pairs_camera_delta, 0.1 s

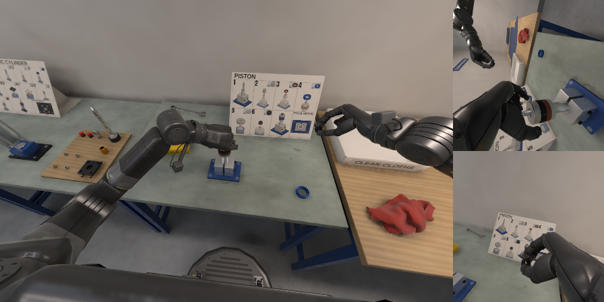R 287 -68 506, -48 26 84, 16 -92 37, 10, tips 15 34 124, 24 57 126, 6 61 126, -10 43 56, -22 42 51. L -7 -25 601, 15 0 99, -97 -18 15, 43, tips 15 -7 125, 15 -86 126, 6 -44 74, -10 -40 66, -22 -39 60. Base. Head 6 50. Camera 640, 0 -63 -78

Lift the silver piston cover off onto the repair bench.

R: position x=+16 y=-1 z=-4 rotation rx=+0.7 ry=-0.3 rz=+1.9 grip=-10 thumb thumb_x=+0 thumb_y=+15 thumb_z=-5 index index_x=-1 index_y=-6 index_z=-2 middle middle_x=+0 middle_y=-8 middle_z=-3 ring ring_x=+0 ring_y=+0 ring_z=+0 little little_x=+0 little_y=+0 little_z=+0 | L: position x=+0 y=+0 z=+0 grip=-1 thumb thumb_x=+0 thumb_y=+0 thumb_z=+0 index index_x=+0 index_y=+0 index_z=+0 middle middle_x=+0 middle_y=+0 middle_z=+0 ring ring_x=+0 ring_y=+0 ring_z=+0 little little_x=+0 little_y=+0 little_z=+0 | base forward=+0 left=+0 turn_left=+0.0
